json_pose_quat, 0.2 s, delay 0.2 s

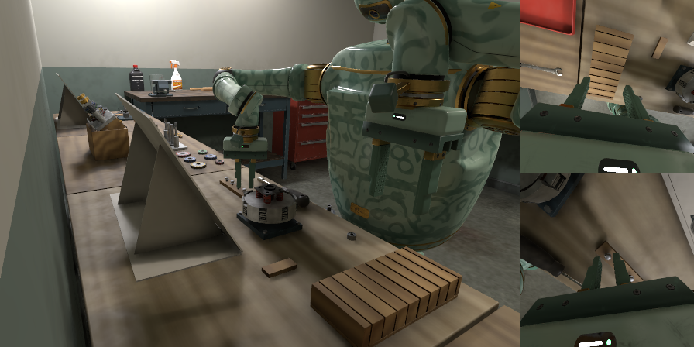R 356 -223 38, 0 1 -100, 87 -50 0, 22. L 385 254 178, 1 0 -100, 0 -100 0, 60. Base. Camera 764 516 342, -50 -81 -31, -86 52 2
{"right": {"position": [0.356, -0.223, 0.038], "rotation": [0.002, -0.865, -0.502, -0.003], "gripper": 0.022}, "left": {"position": [0.385, 0.254, 0.178], "rotation": [0.001, 1.000, 0.001, 0.004], "gripper": 0.060}, "base": [0.000, 0.000, 0.000]}

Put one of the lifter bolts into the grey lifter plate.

{"right": {"position": [0.356, -0.223, 0.030], "rotation": [0.001, -0.865, -0.501, -0.004]}, "left": {"position": [0.385, 0.255, 0.178]}}
